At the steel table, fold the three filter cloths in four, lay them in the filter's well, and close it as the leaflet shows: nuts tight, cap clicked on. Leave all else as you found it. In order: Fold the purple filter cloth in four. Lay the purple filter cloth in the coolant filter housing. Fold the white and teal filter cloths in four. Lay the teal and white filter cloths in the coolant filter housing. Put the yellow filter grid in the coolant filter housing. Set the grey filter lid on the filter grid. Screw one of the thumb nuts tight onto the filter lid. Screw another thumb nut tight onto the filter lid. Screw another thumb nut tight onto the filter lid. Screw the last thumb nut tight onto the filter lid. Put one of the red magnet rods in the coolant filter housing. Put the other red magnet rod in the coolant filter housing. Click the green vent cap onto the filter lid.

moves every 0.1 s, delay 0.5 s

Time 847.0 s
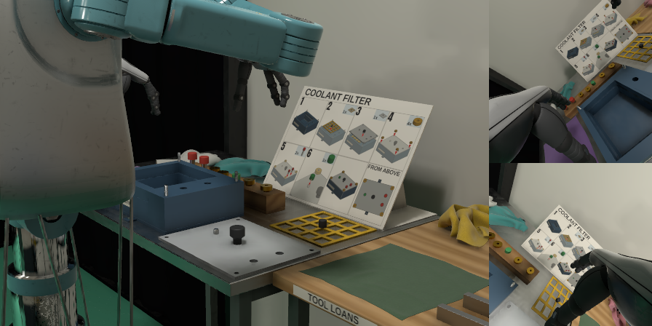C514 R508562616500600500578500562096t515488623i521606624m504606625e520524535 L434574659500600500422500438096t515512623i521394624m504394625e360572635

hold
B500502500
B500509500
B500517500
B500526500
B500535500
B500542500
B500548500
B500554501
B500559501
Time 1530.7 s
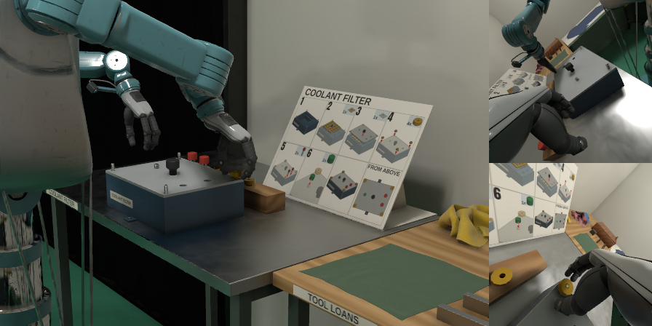C514 R495604634500600500584500445044t515517625i524576625m507576626e482539579 L431600693500600500426500567049t515486624i522421625m504421625e346545699

R500500500500469501500
R500500500500469500500
R501500500501469500500
R501500500501469500500e510488477
R500500499500469501500
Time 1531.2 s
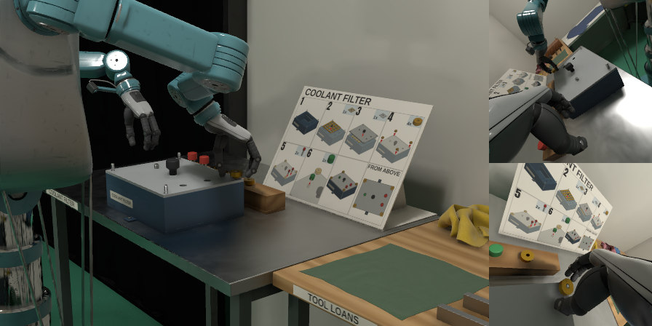C514 R495604634501600500600499501044t515517625i524576625m507576626e490535568 L431600693500600500426500567049t515486624i522421625m504421625e346545699

R500500500500469501500
R500500500500469500500
R500500500500469500500e506485487
R500500500500469501500
R501500500500469501500
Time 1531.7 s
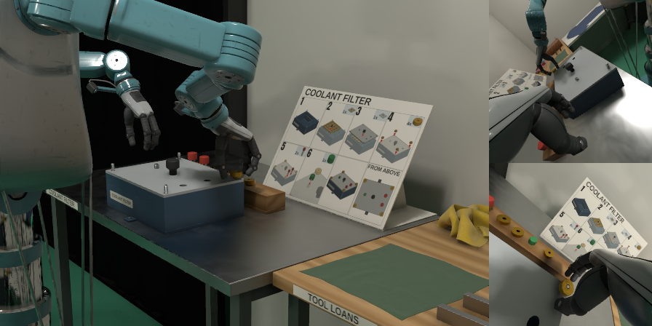C514 R495604634501600500583499556044t515517625i524576625m507576626e496530556 L431600693500600500426500567049t515486624i522421625m504421625e346545699

R500500500500469501500e504474505
R500500500500470500500
R500499501500476500500e500476515
R500499500500483500500e499483513
R500499499500486500500e499488511
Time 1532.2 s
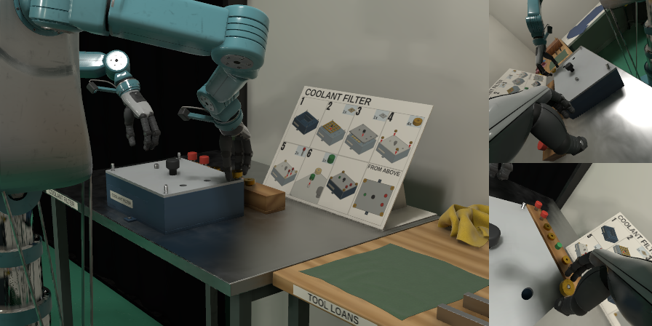C514 R495604634500600499539500592044t515517625i524576625m507576626e500523549 L431600693500600500426500567049t515486624i522421625m504421625e346545699

R501500500500487500500
R501500502500484500500
R499501501500478500500e499539483
R500501498500473501500
R500500498500470500500
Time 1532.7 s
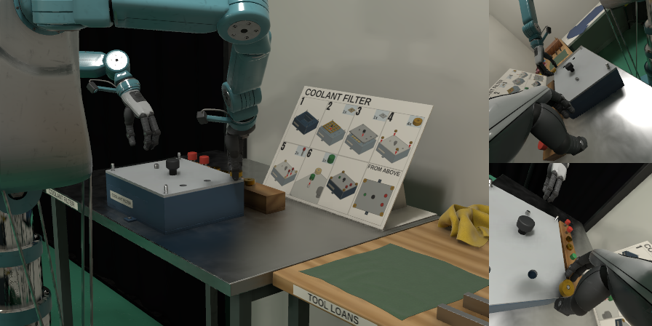C514 R495604634500600500496500600044t515517625i524576625m507576626e500511554 L431600693500600500426500567049t515486624i522421625m504421625e346545699

R499499500501469500500
R499500501500468500500
R500500500500468500500
R500500500500469500500e490505531
R500501500500469499500
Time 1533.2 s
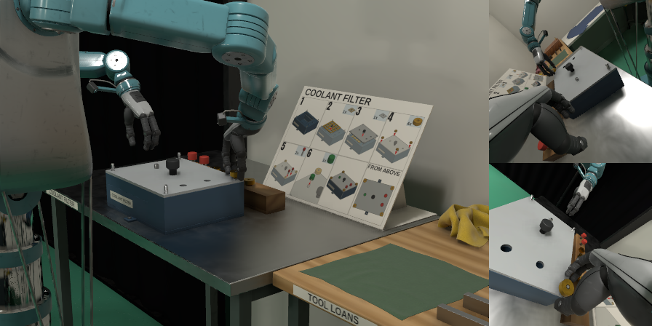C514 R496604634500600500459500591044t515517625i524576625m507576626e500522551 L431600693500600500426500567049t515486624i522421625m504421625e346545699

R500500501500468499500
R500501500499471500500
R501500498499483500500
R501500497500494499500
hold
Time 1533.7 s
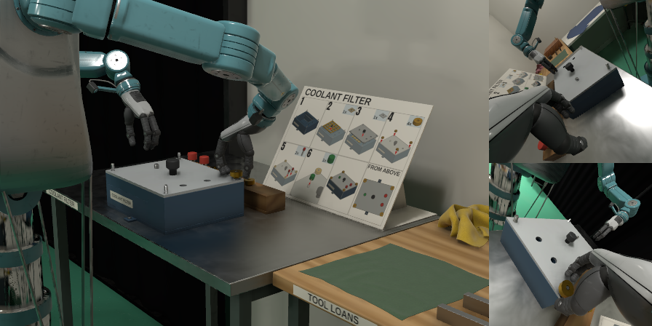C514 R495604634500600500416499554044t515517625i524576625m507576626e495529561 L431600693500600500426500567049t515486624i522421625m504421625e346545699

R501500499
hold
Rt500504500i500496500m500496500
Rt500506500i500495500m500494500
Ri500495500
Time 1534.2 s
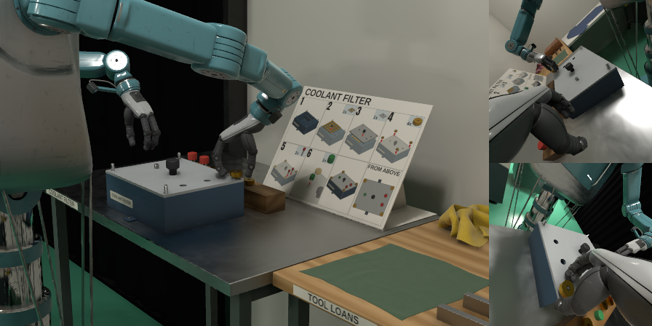C514 R495604633500600501403500523044t515517625i524576625m507576626e489531574 L431600693500600500426500567049t515486624i522421625m504421625e346545699

Rt500505500i500495500m500494500
Rt500505500i500495500m500494500
Rt500505500i500494500m500494500
Rt500506500i500494500m500494500
Rt500506500i500494500m500500499
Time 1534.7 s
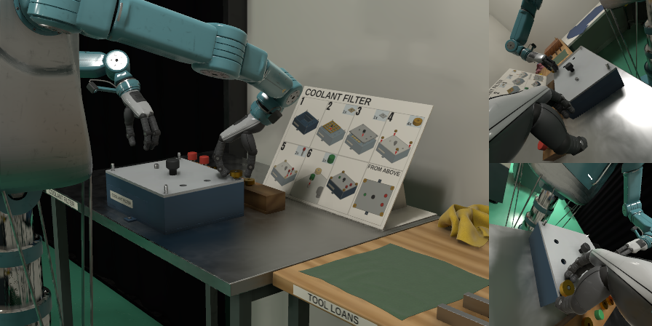C514 R496604633500600500403500524037t515521625i524572625m507572626e489531574 L431600693500600500426500567049t515486624i522421625m504421625e346545699

Rt500501499i500494500
Rt500508498i499497499m500494498
Rt501519494i498492497m499487496
Rt502524492i498490496m499485495
Rm499487495
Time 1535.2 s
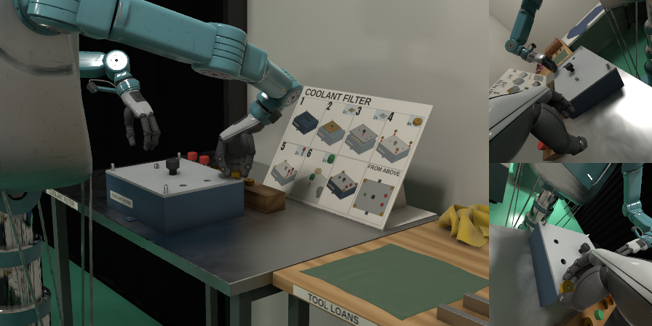C514 R495604633500600500403500524024t515526625i524565626m507566626e489530574 L431600693500600500426500567049t515486624i522421625m504421625e346545699

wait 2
R500501500500508500500m500487495
R500501500500516500500
R500501500500519500500t502523492i498490497m500486495e511496478
R499501500500519500500t502526490i498489496m499484494
R499500500500519500500t502523492i498490497m499486495
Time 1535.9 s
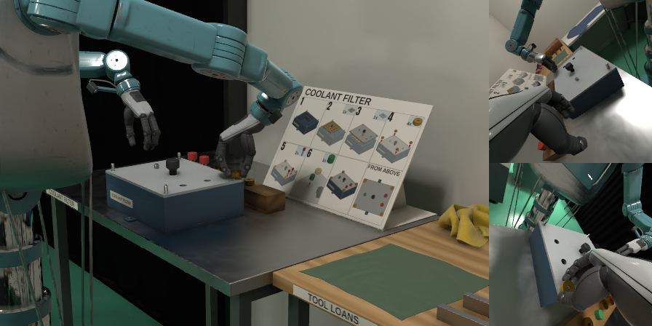C514 R496604633500600500403500524020t515529624i524562625m506566626e489531574 L431600693500600500426500567049t515486624i522421625m504421625e346545699

R499501500500519501500t502526491i497489496m499484494
R500501500500518501500t501522493i498491497m499487495
R500501500500518500500
R500501500500519500500t502525491i498490496m499486494
R500501500500519500500t502528490i498488496m500484494e506492485
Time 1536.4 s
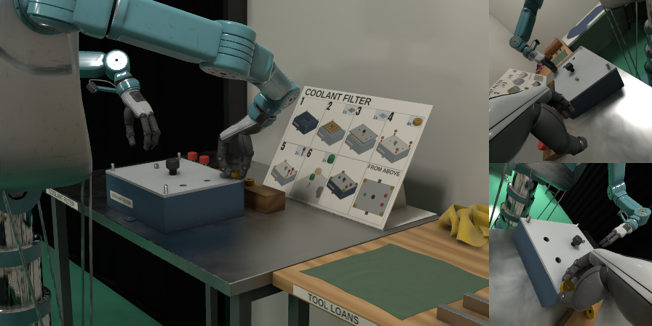C514 R495604633501600500414500550020t516529624i524562625m507566626e494529565 L431600693500600500426500567049t515486624i522421625m504421625e346545699

R500501500500519500500t503531488i498487495m500483493
R500501500500519500500
R500501500500519500500
R500501500500519500500
R500501500500519500500
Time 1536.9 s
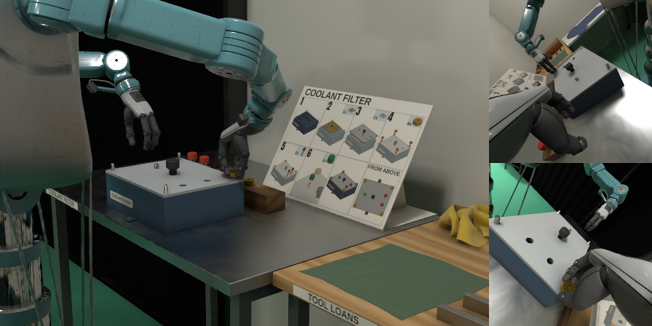C514 R495604633500600500436500577020t515529624i524562625m506566626e497528555 L431600693500600500426500567049t515486624i522421625m504421625e346545698

R500501500500518500500e503478505
R500501500500518500500e502477508
R500501499499518501500e501484506
R499501499499518501500
R499502500500519501500
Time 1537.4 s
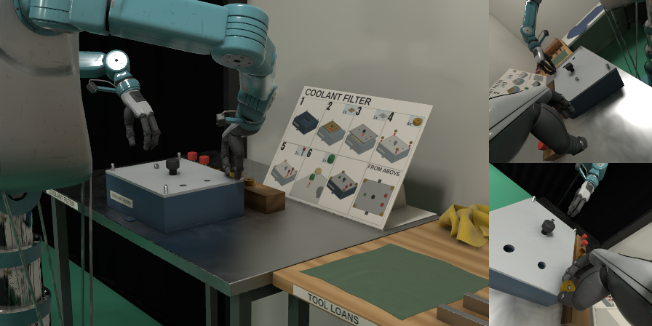C514 R495604634501600500466500594019t515529624i525561625m507566626e500522550 L431600693500600500426500567049t515486624i522421625m504421625e346545699

R499502500500520500500
R500501500500520500500
R500501500500520500500
R500501500500519500500t505530488m498481492
R500501500500513500500
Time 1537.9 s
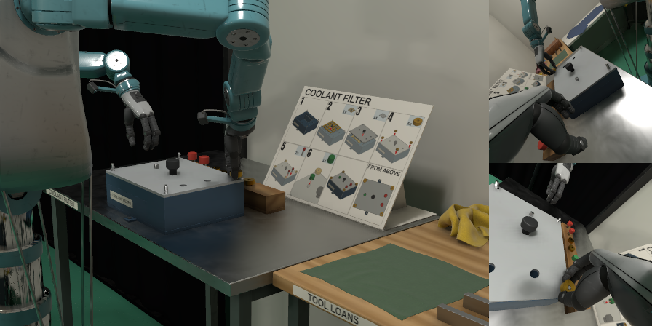C514 R495604634500600500498500600019t514529624i525561625m507566626e501514552 L431600694500600500426500567049t515486624i522421625m504421625e346545699

hold
hold
R500501500499508501500
R500501500499515501500e498507504
R500501500500519500500
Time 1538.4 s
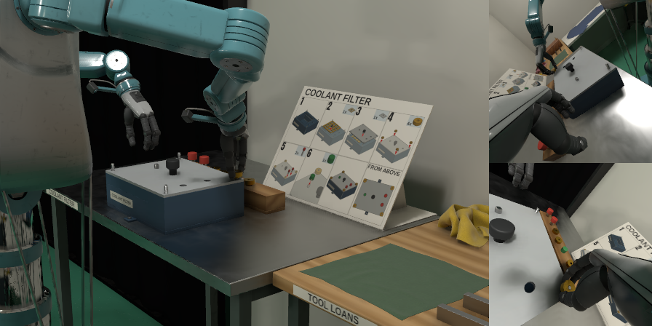C514 R494604634500600501532499595019t514530624i525561624m506566626e500524546 L431600693500600500426500567049t515486624i522421625m504421625e346545699

R500501500500519500500
R500501500500519500500
R500501500500519500500
R500501500500519500500e496507511
R500501500500519500500
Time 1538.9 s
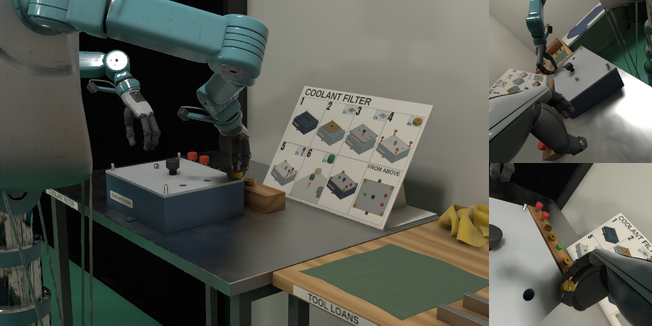C514 R494604634500600500544500590019t515530624i525561624m505566626e499527547 L431600693500600500426500567049t515486624i522421625m504421625e346545699

R500501499499519500500
R500501500499519500500
R500501500500519500500
R500501499500519500500
R500501499500519500500e494505515
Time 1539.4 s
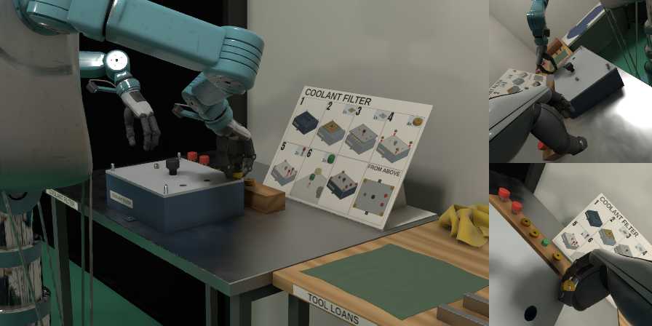C514 R495604635500600501574499567018t516530624i525561624m505566626e497532550 L431600693500600500426500567049t515486624i522421625m504421625e346545699

R500501500500519501500
R500501500499519501500
R499501499499517500500
R499501499500511500500t501529489m501481492
hold
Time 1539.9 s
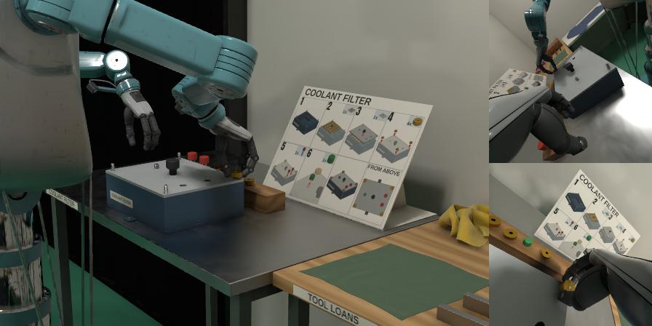C514 R495604635501600500593499537018t516530624i525561625m505566626e494536557 L431600693500600500426500567049t515486624i522421625m504421625e346545699

hold
hold
R499501500499507500500
R500501500499515500500
R500501500500518501500
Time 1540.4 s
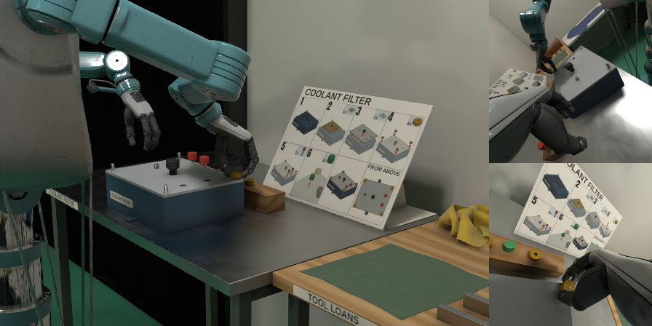C514 R495604635500600500599500511019t516530624i525561625m506566626e490539564 L431600694500600500426500567049t515486624i522421625m504421625e346545699

R500501500500519501500e492503514
R500501500500519500500
R499501500500519500500
R499501500500519500500
R500501500500518501500
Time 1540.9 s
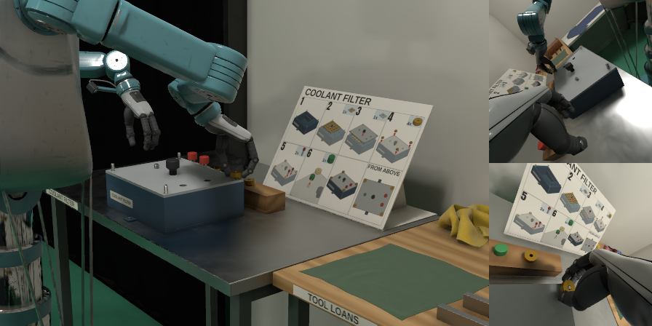C514 R495604635501600500600499496019t515530624i525561624m507567626e489540566 L431600693500600500426500567049t515486624i522421625m504421625e346545699

R499501500500518501500t504530488i496488496
R499501499500517500500
R499501500500511500500
hold
hold
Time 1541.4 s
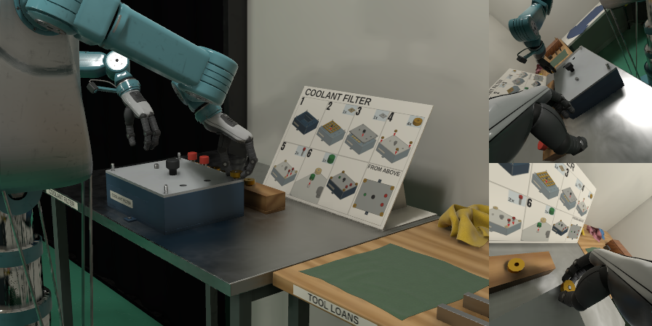C514 R496604635501600500594499465019t514530624i525560624m507567626e484542574 L431600693500600500426500567049t515486624i522421625m504421625e346545699

R499501500500507501500
R499501500500514501500
R499501500500517500500e492498512
R499501500500517500500
R499501500500517501500
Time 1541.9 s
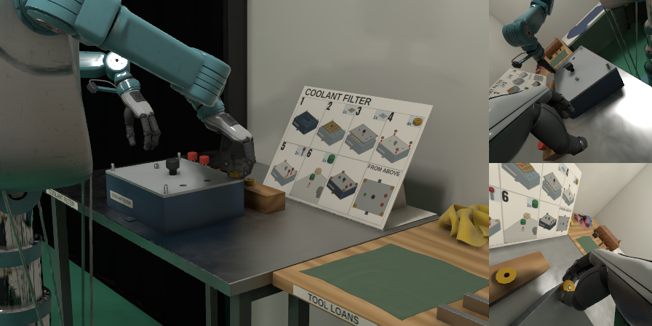C514 R496604635501600500583499444019t515530624i524562625m507567626e480543578 L431600693500600500426500567049t515486624i522421625m504421625e346545699

R499501500501517501500
R499501500501517500500
R498501500500517500500e491494514
R499501501500517501500
R499501501501517501500e492489515
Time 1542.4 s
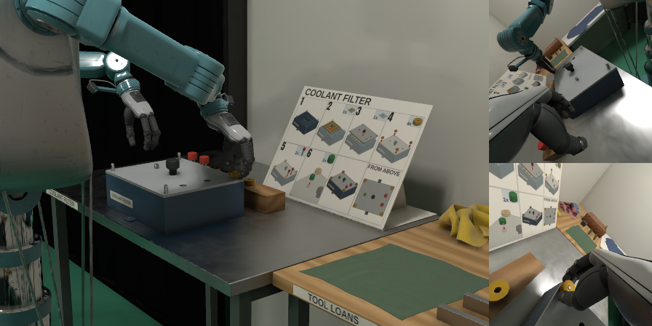C514 R496604635501600499566499425019t515530624i523561625m507566626e477543583 L431600693500600500426500567049t515486624i522421625m504421625e346545699

R499501500501517500500
R499501501500516500500
R499501501500510501500e493492511
hold
hold
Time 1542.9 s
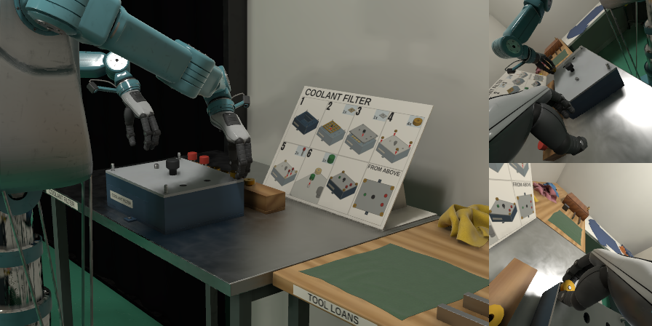C514 R497604635500600499542499409019t516530624i523562625m507566626e472540590 L431600693500600500426500567049t515486624i522421625m504421625e346545699

R498501501501500500500
hold
hold
Rt501523492i498490497m499486494
Rt500508498i499497499m500495498
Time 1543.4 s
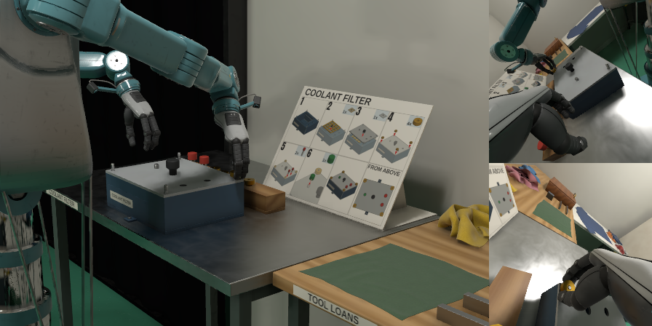C514 R497604635500600499521499402019t516530624i523561625m507566626e468536595 L431600693500600500426500567049t515486624i522421625m504421625e346545699

Rt500499500i500501500m500501500
Rt500499500i500501500m500501500
Rt500498500i500502500m500502500
Rt500498500i500502500m500502500
Rt500494500i499505500m500505500
R500500501t500490499i500512499m500509499
Rt500491500i499513499m500507499
Ri500509500m499503500
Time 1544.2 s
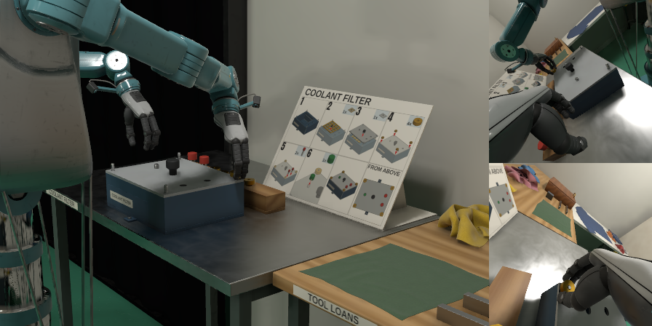C514 R496604635501600499521499402024t516527625i524564625m507568626e468536595 L431600693500600500426500567049t515486624i522421625m504421625e346545699

Ri500502500
hold
Ri500498500
R499499499t500501500
R497499498500498500500
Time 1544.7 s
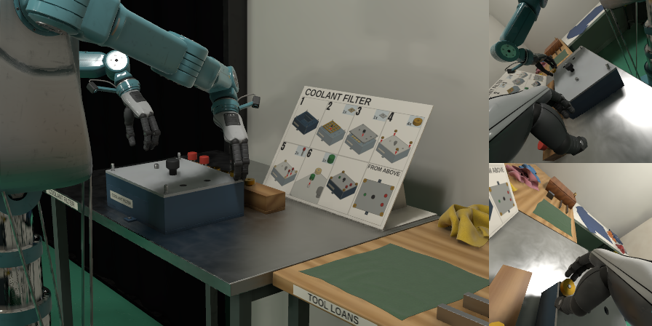C514 R496604635500600500521500402044t516518624i523577625m507577625e468536595 L431600693500600500426500567049t515486624i522421625m504421625e346545699

R498499498500487500500e515501486
R500500498500475500500
R500500499500470500500
R499501499500469501500
R500500500500469501500e518496481
R500500500500469500500
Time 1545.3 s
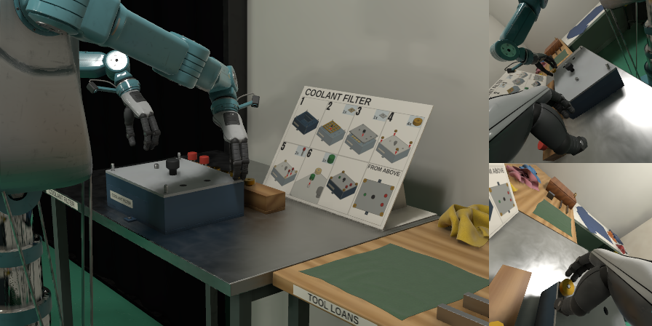C514 R496604635500600500522500402045t516517625i524577625m506576626e470537594 L431600693500600500426500567049t515486624i522421625m504421625e346545699

R500500500500469500500
R500500500500468500500
R501500500500468500500
R500500500500469500500e516489481
R500500500500469500500
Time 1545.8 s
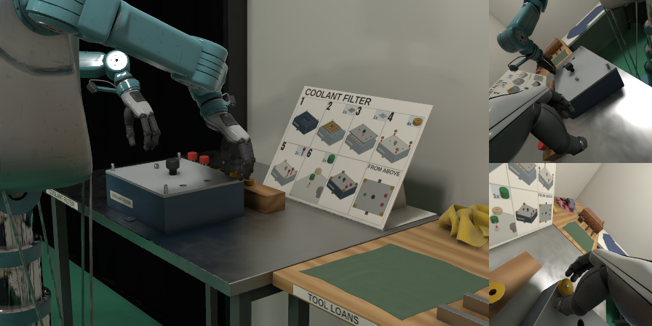C514 R495604634500600500568500427044t516517625i523576625m506576626e480537583 L431600693500600500426500567049t515486624i522421625m504421625e346545699

R500500500500469500500
R500500500500469501500
R500499500500469501500
R501500500500469500500
R501500500500469500500
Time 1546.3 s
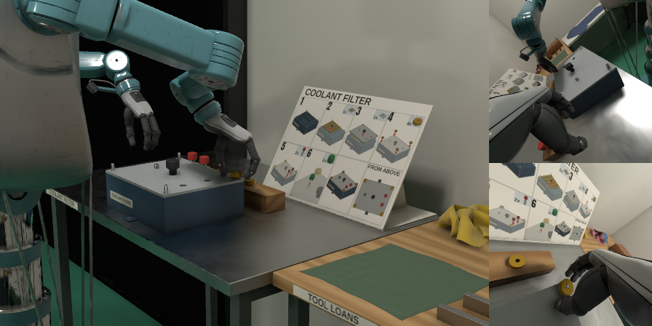C514 R496604634500600500596500472044t516517625i523576625m506576626e489533573 L431600693500600500426500567049t515486624i522421625m504421625e346545699

R500500500500469500500
R500500500501469501500
R500500500501469501500e507486482
R500499500500469500500
R500500500500469500500
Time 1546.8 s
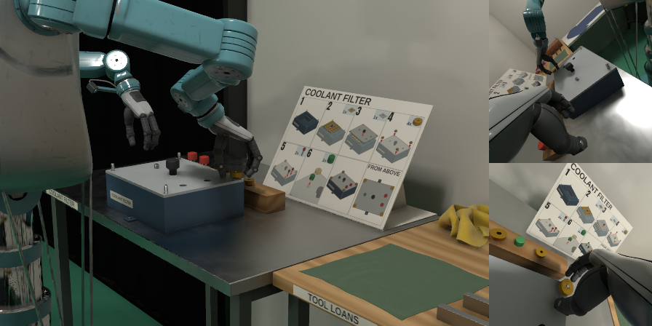C514 R495604634500600500594500535044t516517625i523576625m506576626e495528562 L431600693500600500426500567049t515486624i522421625m504421625e346545699

R501500500500469501500
R500500500500468501500e503477503
R500500500500470500500
R500499500500478500500e500481511
R500499500500487501500
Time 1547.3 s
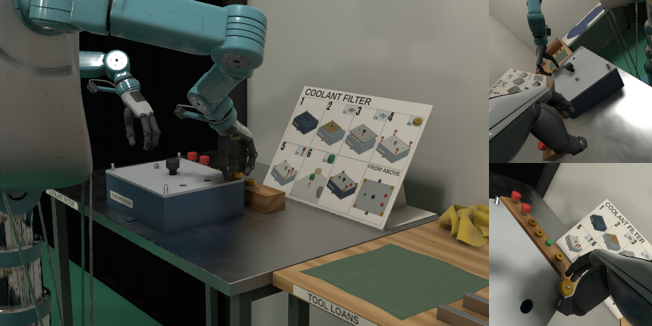C514 R495604634501600500559500581044t516517625i523576625m506576626e499522552 L431600693500600500426500567049t515486624i522421625m504421625e346545699

R500500500500491501500
R499501500500492500500
R499501500500492500500e497486515
R501500501500493500500e497489513
R502499502500493499500e500503500
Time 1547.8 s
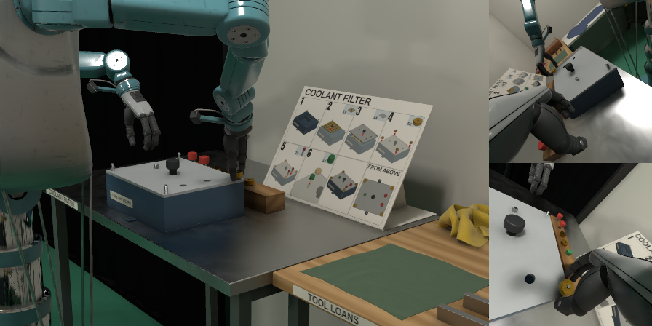C514 R495604634501600500511500599044t516517625i523576625m506576626e500512553 L431600693500600500426500567049t515486624i522421625m504421625e346545698

R500500500500491499500e504523482
R499501498499486500500
R500500498500482501500
R500499500500480501500
R500500500500476500500
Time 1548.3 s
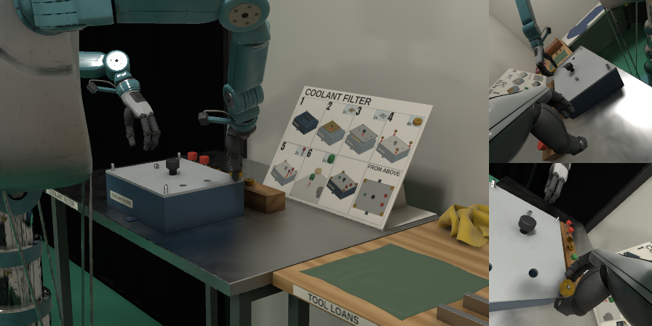C514 R496604634500600500495500600044t516517625i523576625m506576626e499505560 L431600693500600500426500567049t515486624i522421625m504421625e346545699

R500500500501471500500
R500500500501468500500
R500500500500468500500
R499500501500468499500
R500500500500469499500e490504532
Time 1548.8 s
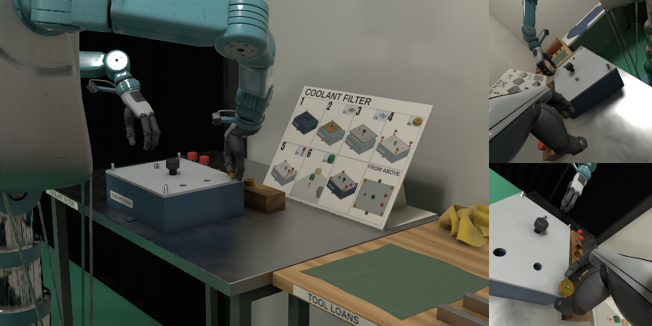C514 R496604634500600499470500595044t516517625i523576625m506576626e500519551 L431600693500600500426500567049t515486624i522421625m504421625e346545699

R500501498500480500500
R500500498
R500501498
R500500499499500499500
hold
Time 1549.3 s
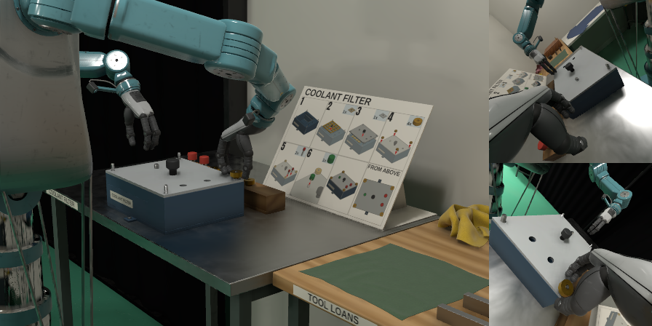C514 R496604634500600500424500565044t516517625i523576625m506576626e496529559 L431600693500600500426500567049t515486624i522421625m504421625e346545699

R500500500t500502500i500498500m500497499
Rt500505500i500496500m500494499
hold
Rt499505500i500496500m500495500
Rt499504500i500496500m500496500
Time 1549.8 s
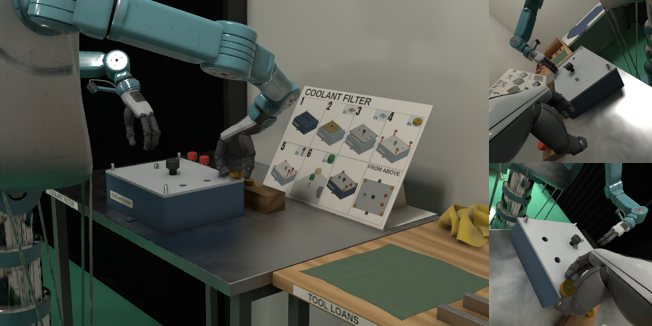C514 R495604633500600500413500550044t516517625i523576625m506576626e494529564 L431600693500600500426500567049t515486624i522421625m504421625e346545699

Rt500504500i500496500m500496500
Rt500505500i500496500m500496500
Rt500505500i500496500m500501500
Rt500505500i500496500
Rt500500499i500496501
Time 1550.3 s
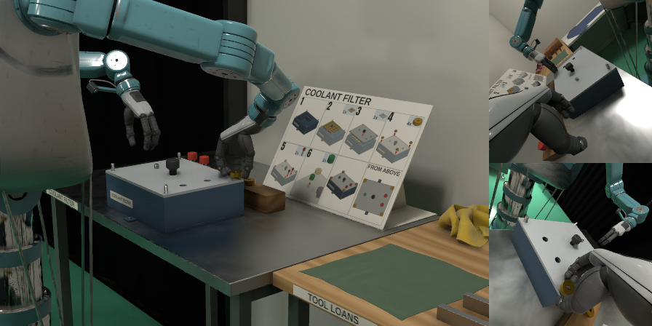C514 R495604633500600500413500550035t515522625i523572625m506570625e494529564 L431600693500600500426500567049t515486624i522421625m504421625e346545699

Ri500496500
Rt500506498i500499499m500497499
Rt502520495i499493497m500491497
Rt502526492i499490496m500489496
hold
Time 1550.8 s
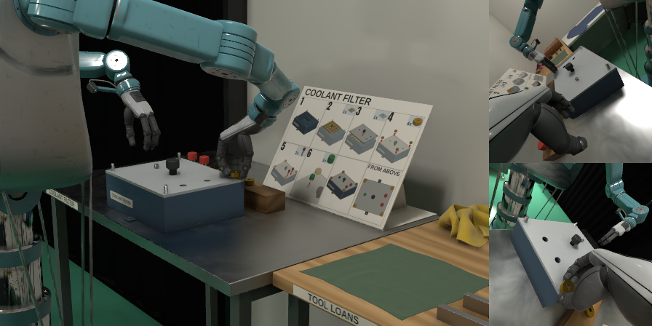C514 R495604633500600500413500550026t515527625i523567625m506569625e494529564 L431600693500600500426500567049t515486624i522421625m504421625e346545699

Rt502522492m500489496
Rt502523492i498490497
Rt503526490i498488496m499487495
Rt503529489i497487496m499486495
Rt504531487i497486495m499485494
R499500501501507500500
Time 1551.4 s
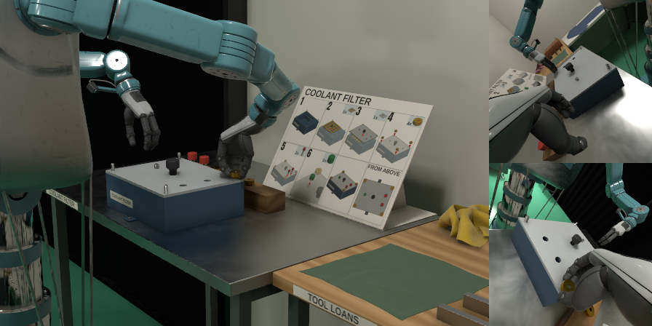C514 R496604633500600500413500550021t515530624i524564625m506568625e494529564 L431600693500600500426500567049t515486624i522421625m504421625e346545699

R499500501501515500500i498486495
R499500501500518500500
R499500501500519501500
R499500501500519501500e505493483
R499500501500519500500
R499500501500519500500
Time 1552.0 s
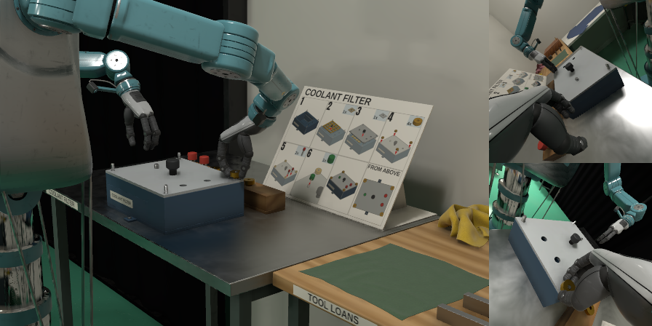C514 R495604633500600500417500556020t516530624i523564625m506567624e495529563 L431600693500600500426500567049t515486624i522421625m504421625e346545699

R499500501500519500500t501531487
R499500501500519500500
R499500501501519500500
R500500501501519500500e504481500
R500500501500518500500
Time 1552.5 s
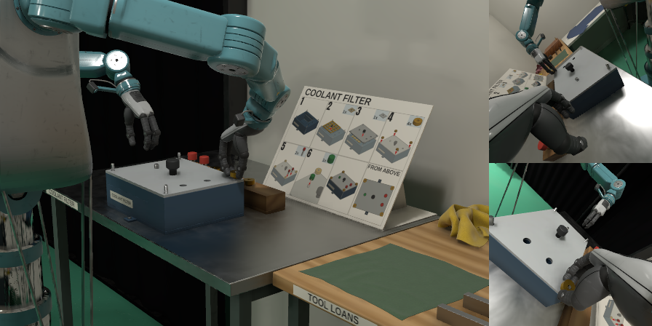C514 R495604633500600499438501578020t517531624i524563624m506567624e498526554 L431600693500600500426500567049t515486624i522421625m504421625e346545699

R500500501500511500500
R500500501500504500500
hold
hold
R500501501500507500500e500494504
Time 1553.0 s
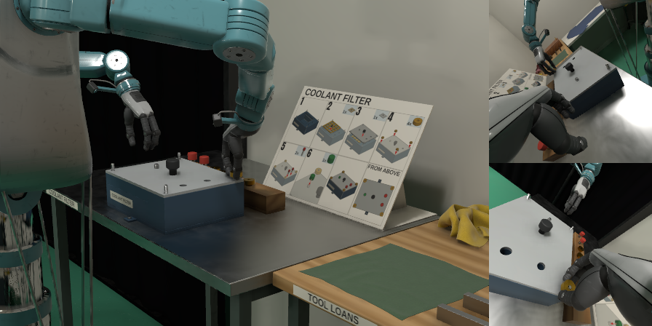C514 R495604633500600500472500596020t516531624i524563624m506568625e500520550 L431600693500600500426500567049t515486624i522421625m504421625e346545699

R500501501500514500500e500488506
R499501501500516500500t501531487i498488496m500485494e500496501
R499501502500517500500
R500501502500519500500
R501501502500520500500
